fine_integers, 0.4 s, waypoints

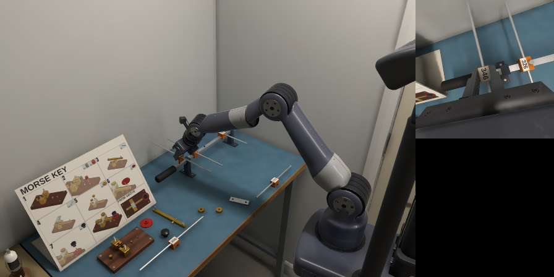R 734 -27 126, 55 -9 -83, -16 -99 0, 23. Base. Camera -30 969 994, 45 -72 -54, -85 -52 -2
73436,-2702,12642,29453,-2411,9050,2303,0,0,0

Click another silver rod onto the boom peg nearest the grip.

73392,-2629,10800,29418,-2537,9032,4,-13,6,0
